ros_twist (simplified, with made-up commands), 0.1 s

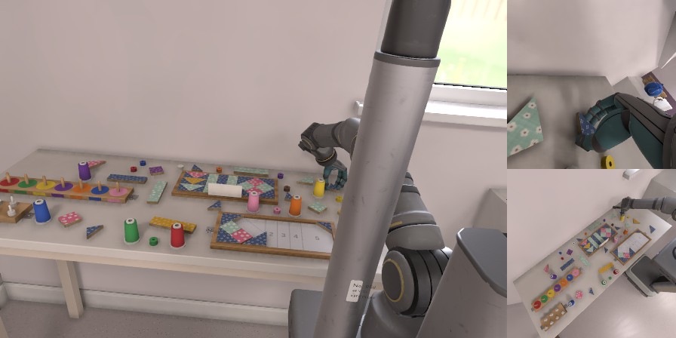R 629 40 15, 0 0 -100, 41 -91 0, 25, tips 13 19 105, 20 57 106, 6 57 105. Base. Camera -373 271 567, 89 3 -46, 7 -100 7

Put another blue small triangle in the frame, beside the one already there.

twist: {linear: {x: -0.010, y: 0.006, z: 0.158}, angular: {x: -0.01, y: 0.00, z: -0.09}}
gripper: {position: 0.021}
thumb: {thumb_x: 0.000, thumb_y: 0.000, thumb_z: 0.000}
index: {index_x: 0.000, index_y: 0.000, index_z: 0.000}
middle: {middle_x: 0.000, middle_y: 0.000, middle_z: 0.000}
cmd_vel: {linear: {x: 0.000, y: 0.000}, angular: {z: 0.00}}
